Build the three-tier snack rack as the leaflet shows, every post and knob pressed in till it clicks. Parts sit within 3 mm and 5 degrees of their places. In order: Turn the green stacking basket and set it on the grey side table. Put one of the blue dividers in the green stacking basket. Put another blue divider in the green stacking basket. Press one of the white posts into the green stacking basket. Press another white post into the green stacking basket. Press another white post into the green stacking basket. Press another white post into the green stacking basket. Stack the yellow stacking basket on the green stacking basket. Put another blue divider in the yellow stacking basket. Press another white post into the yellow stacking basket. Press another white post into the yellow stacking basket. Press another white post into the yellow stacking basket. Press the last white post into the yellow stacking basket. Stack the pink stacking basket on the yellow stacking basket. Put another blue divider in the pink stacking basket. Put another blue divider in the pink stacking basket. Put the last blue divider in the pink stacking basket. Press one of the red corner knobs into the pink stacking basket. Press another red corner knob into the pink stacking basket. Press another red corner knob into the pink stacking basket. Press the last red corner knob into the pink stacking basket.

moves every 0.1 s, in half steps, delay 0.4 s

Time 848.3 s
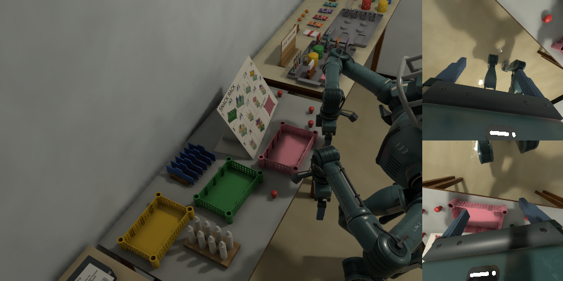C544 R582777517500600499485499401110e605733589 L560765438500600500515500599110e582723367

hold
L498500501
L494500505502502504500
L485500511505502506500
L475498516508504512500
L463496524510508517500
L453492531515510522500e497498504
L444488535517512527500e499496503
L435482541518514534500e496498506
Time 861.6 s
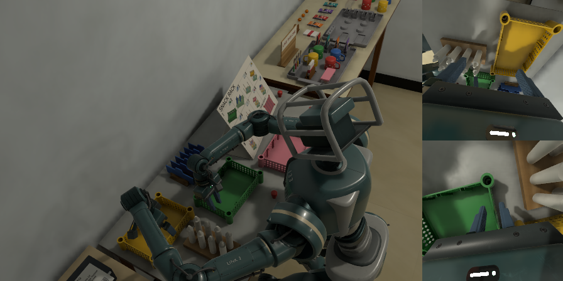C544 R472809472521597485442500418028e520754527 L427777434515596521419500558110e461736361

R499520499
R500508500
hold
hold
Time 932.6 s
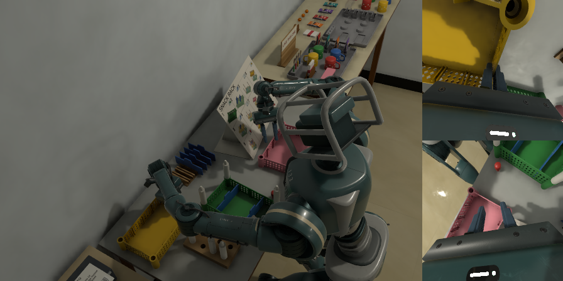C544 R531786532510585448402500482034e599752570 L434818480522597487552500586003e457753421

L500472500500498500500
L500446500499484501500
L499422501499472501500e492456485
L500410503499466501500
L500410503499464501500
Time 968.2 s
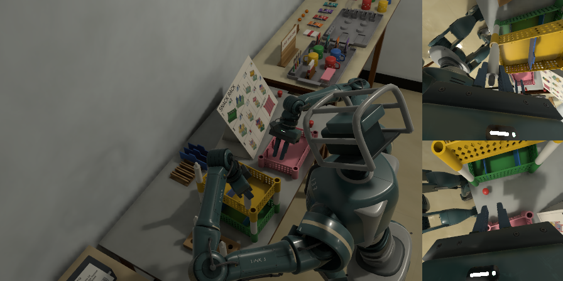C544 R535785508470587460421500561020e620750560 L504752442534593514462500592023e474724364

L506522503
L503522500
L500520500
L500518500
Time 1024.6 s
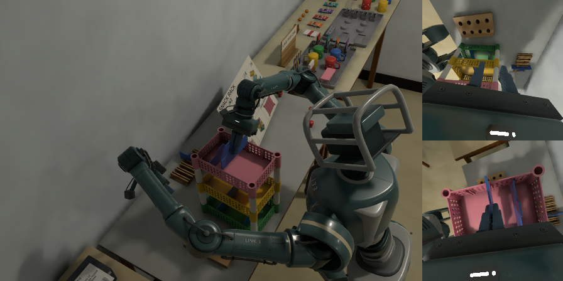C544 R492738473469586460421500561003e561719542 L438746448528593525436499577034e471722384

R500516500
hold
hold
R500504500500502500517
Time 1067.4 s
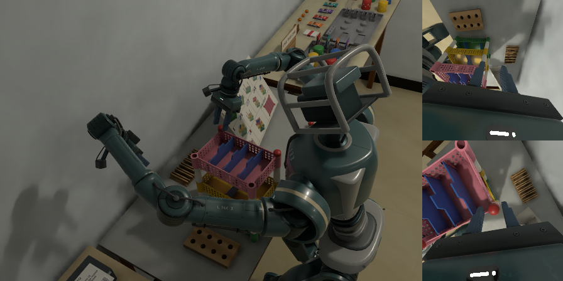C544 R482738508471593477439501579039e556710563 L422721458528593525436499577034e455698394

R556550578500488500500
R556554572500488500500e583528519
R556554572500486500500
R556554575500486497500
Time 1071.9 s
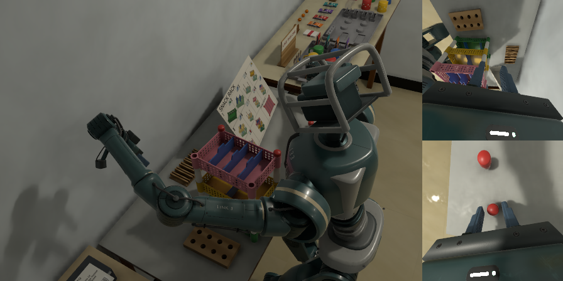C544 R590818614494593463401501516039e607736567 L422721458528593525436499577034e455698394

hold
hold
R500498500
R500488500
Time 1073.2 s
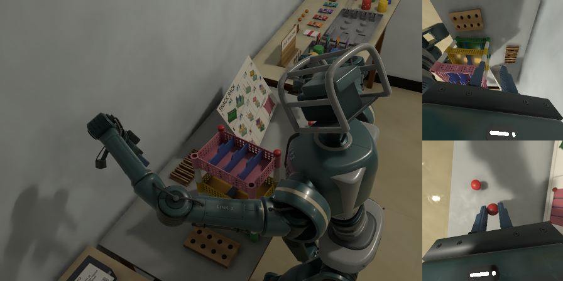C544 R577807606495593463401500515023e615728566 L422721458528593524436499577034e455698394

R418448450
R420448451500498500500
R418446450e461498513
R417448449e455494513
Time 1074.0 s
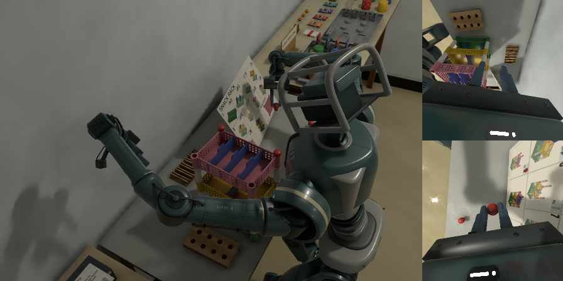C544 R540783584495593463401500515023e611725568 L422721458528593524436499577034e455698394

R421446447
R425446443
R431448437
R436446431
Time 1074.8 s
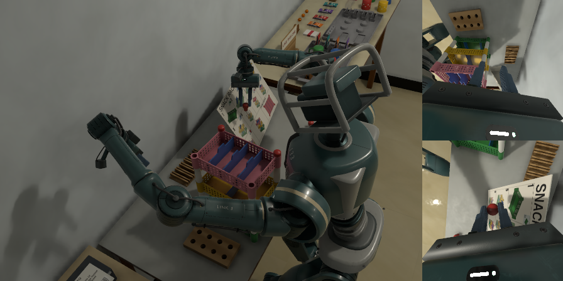C544 R506760560495593463401500515023e584723571 L422721458528593524436499577034e455698394

R455448416
R454448417500498500500
R454448417
R452448416
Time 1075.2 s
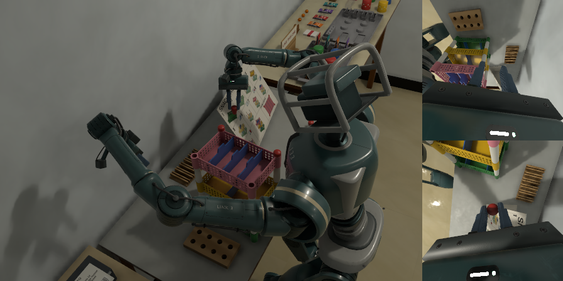C544 R494748542495593463401500515023e572718569 L422721458528593524436499577034e455697394

R452448416
R454448417
R454446417
R454446417
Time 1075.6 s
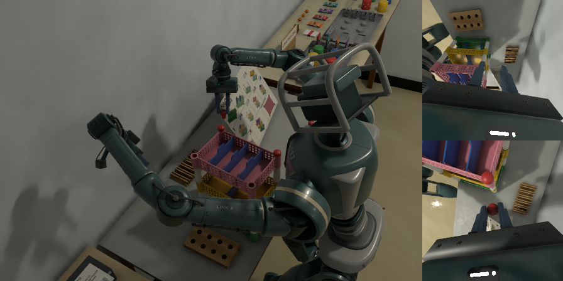C544 R484736523495593463401501514023e557713564 L422721458528593524436499577034e455697394

R454448414
R454452414
R452468413
R454494417
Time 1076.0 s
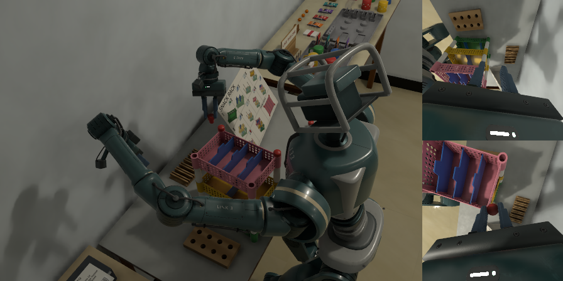C544 R473725505495593463401501514023e542705553 L422721458528593524436499577034e455697394

R465536441
R480568468e487526494
R491570489
R499554499
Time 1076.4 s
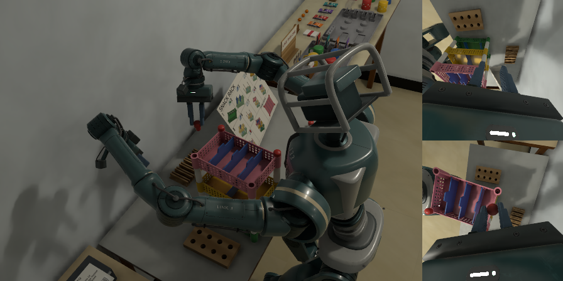C544 R463716486495593463401501514023e529697537 L422721458528593524436499577034e455697394

R501528501
R501510501
hold
R500500500
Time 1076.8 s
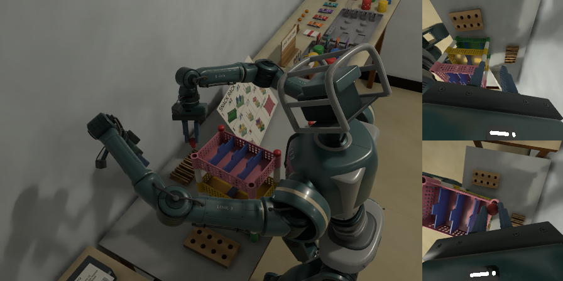C544 R459729479495593463401500514023e525701533 L422721458528593524436499577034e455698394

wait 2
R498516493
R497530486
R497532489
R498524496
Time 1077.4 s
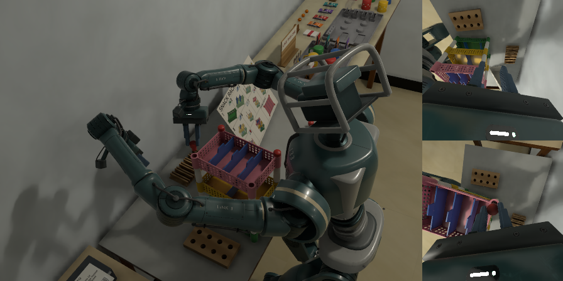C544 R459731480495593463401500514023e525703534 L422721458528593525436499577034e455698394

R501520501
R500516503
R499510501
R500504500501500499500
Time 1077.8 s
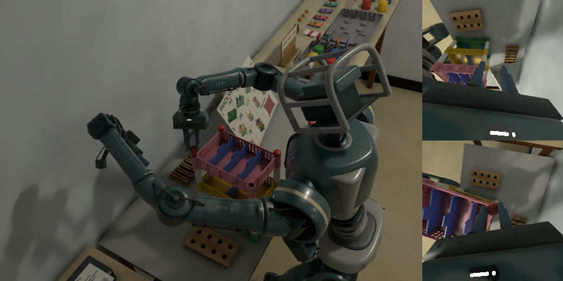C544 R459736477495593463401500514023e525706534 L422721458528593525436499577034e455698394

hold
hold
R500508500
R500516500
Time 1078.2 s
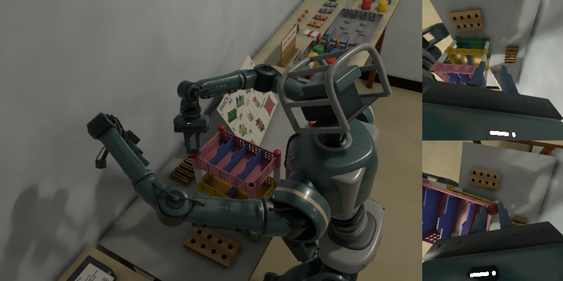C544 R459740478495593463401500514023e525707535 L422721458528593525436499577034e455698394

R500520500
R500520500503500500500
R499530501
R499538501
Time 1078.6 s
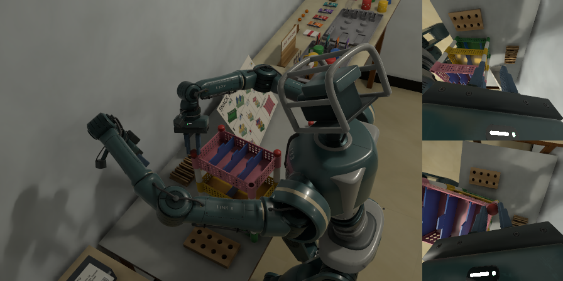C544 R459740478495593463401500514023e525708535 L422721458528593525436499577034e455698394

R499546501506500497500
R499550501
R499550501
hold
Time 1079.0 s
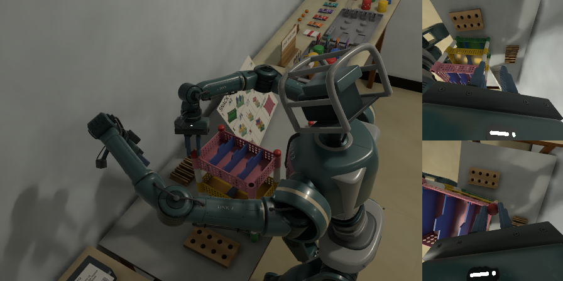C544 R459742478494593463401499514023e525708535 L422721458528593525436499577034e455698394

hold
hold
R500528500503500494500
R500510500501500496500
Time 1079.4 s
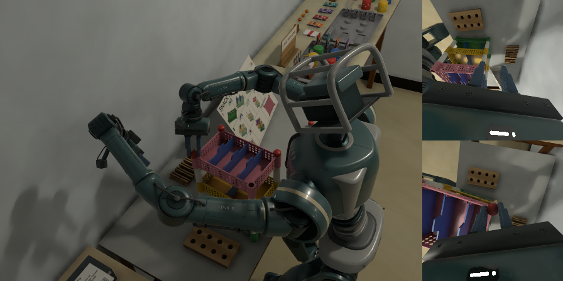C544 R459742478493593464401498514024e525709536 L423721458528593525436499577034e455698394

R500500500500498497500
R500492500
R500490500
hold
R500496500
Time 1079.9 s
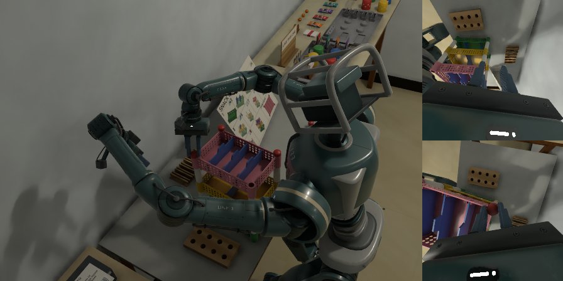C544 R459742478494593464401499514024e525709536 L422721458528593525436499577034e455698394

hold
hold
R500504500
R500510500500500497516
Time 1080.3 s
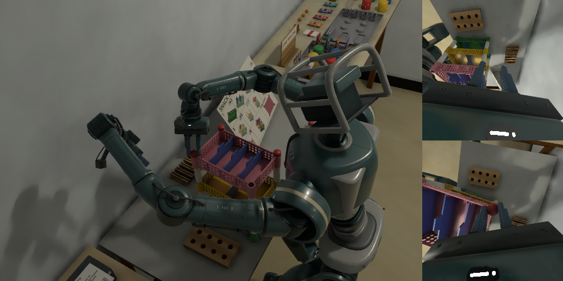C544 R459741478494593463401499513024e525708535 L422721458528593525436499577034e455698394

hold
hold
R500502500
hold
hold
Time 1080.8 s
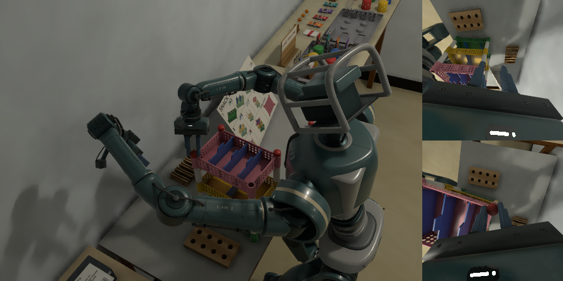C544 R458742478495593463401500513025e525709535 L422721458528593525436499577034e455698394

hold
hold
hold
Re496520499
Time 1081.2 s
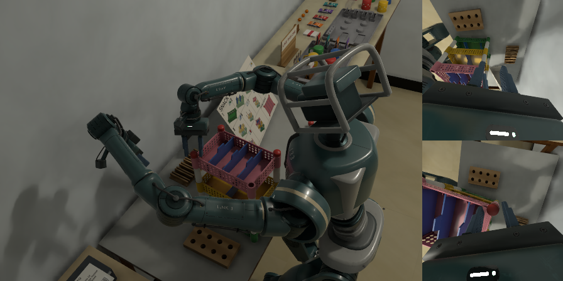C544 R458742478495593463401500513040e525709535 L422721458528593525436499577034e455698394

Re491538495
Re492546490
R499502501e488550486
Re491548483
Re491542483
R501502501501502501500e492542482
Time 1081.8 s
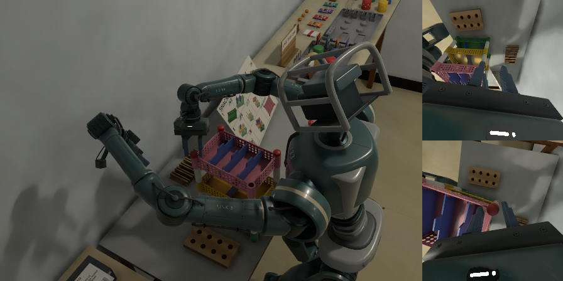C544 R459742477495593463401500513040e524713534 L422721458528593525436499577034e455697394

Re492538482
hold
hold
hold
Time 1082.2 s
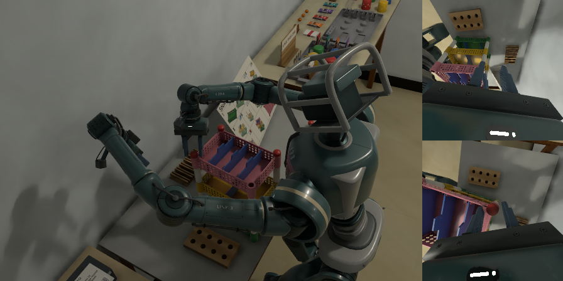C544 R459743477496593463401501513040e522720532 L422721458528593525436499577034e455697394

R500480500e499478501
R500454500e499450504
R501424501497500500500e502422504
R505408510e506412503
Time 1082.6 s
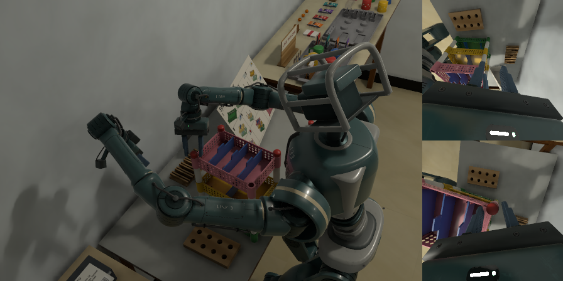C544 R459742478495593464401500514040e521725530 L422721458528593525436499577034e455697394

R517420537497500500500e522432523
R529446567e536452546
R534490585497500500500e548490566
R535526589497500500500
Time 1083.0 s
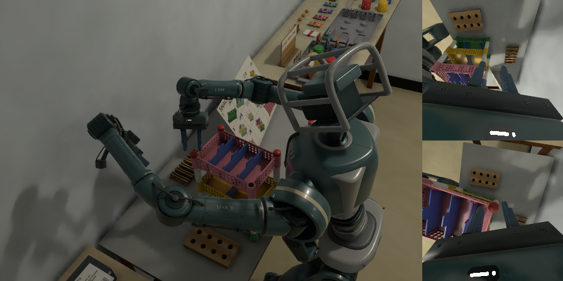C544 R459733478495593463401500514040e521715531 L422721458528593525436499577034e455697394

R535548592497500500500
R535548592497500500500
R538548592
R537548590499500499500
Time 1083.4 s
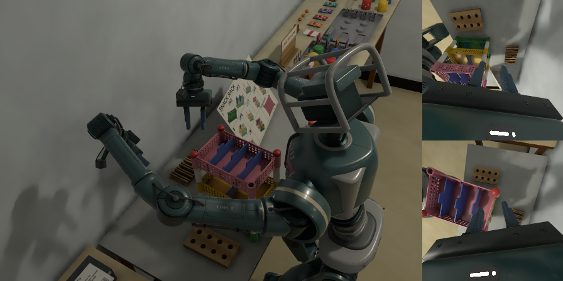C544 R464722490494592462401500514040e528705539 L422721458528593525436499577034e455698394

R534548590497500500500
R535548592497500500500
R537548590
R535548589499500499500
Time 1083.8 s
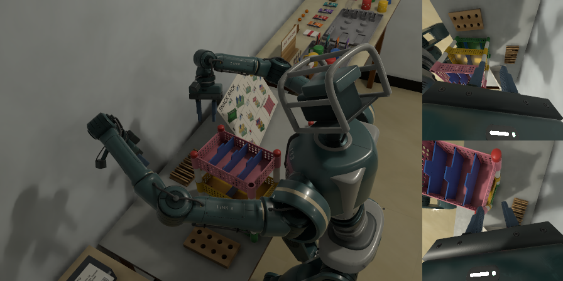C544 R472732511494591460401500514040e541714553 L422721458528593525436499577034e455698394

R534548590497500500500
R537548590497500500500
R540548590
R542548587497500500500
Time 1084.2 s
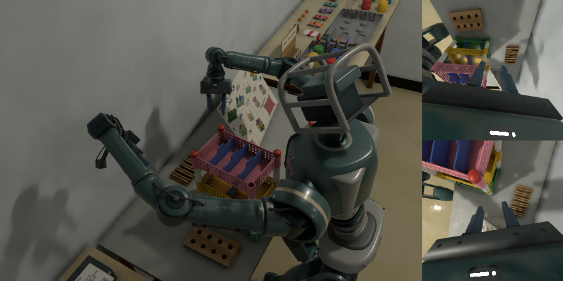C544 R480743531494590458401500514040e553721562 L422721458528593525436499577034e455698394

R552550577
R563552568
R575550555499500501500
R586548543497500500500
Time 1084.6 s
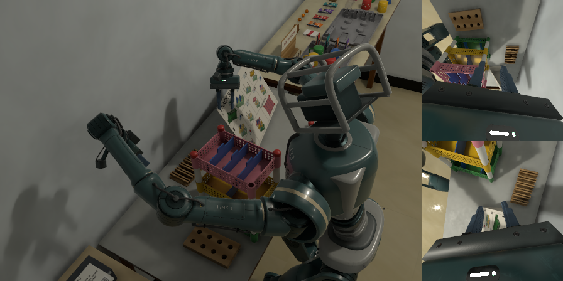C544 R488753551494590456401500514040e564726566 L422721458528593525436499577034e455698394

R591548534
R592550527499500499500
R595548524497500500500
R595546524497500500500
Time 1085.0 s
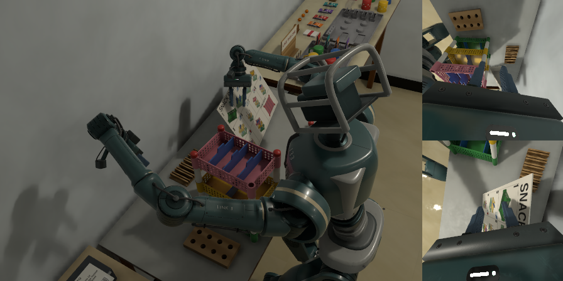C544 R502765566493589454401500515040e577730569 L422721458528593525436499577034e455698394

R595546524497500500500
R593548525497500500500
R593548525
R593548525497500500500
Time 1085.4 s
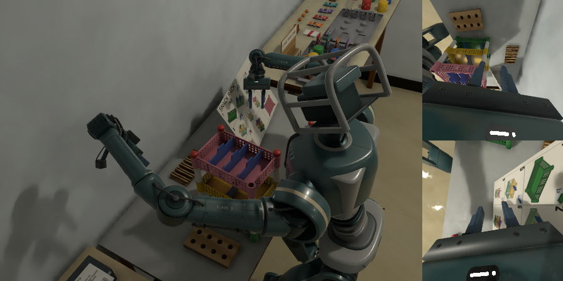C544 R522775572493588453401500515040e596732570 L422721458528593525436499577034e455698394

R592548524496500499500
R593548525
R593548525497500500500
R592546524
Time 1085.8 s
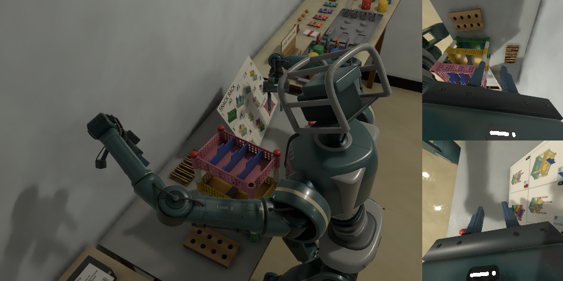C544 R544786578492587452401500515040e613729567 L422721458528593525436499577034e455698394

R587544523497502500500
R579540523
R563532517
R546524512500500500500
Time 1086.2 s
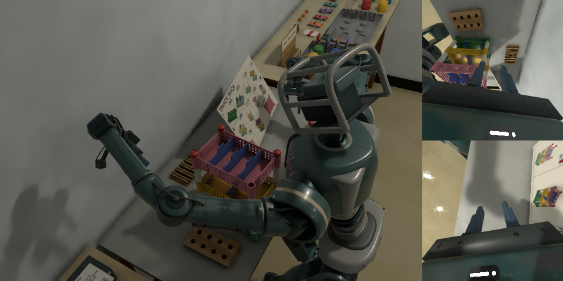C544 R564797583492586449401500515040e622725563 L422721458528593525436499577034e455698394

R524512506
hold
hold
hold
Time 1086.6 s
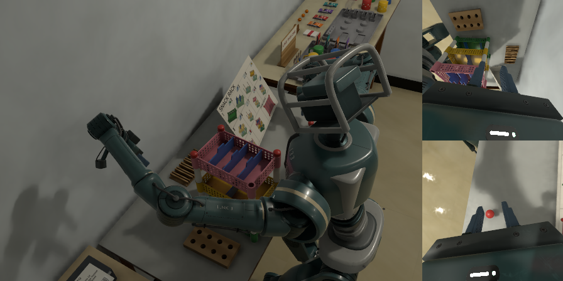C544 R582805588492585448401500516040e626723562 L422721458528593525436499577034e455698394

R499500501
hold
R500500500
hold
R500504500
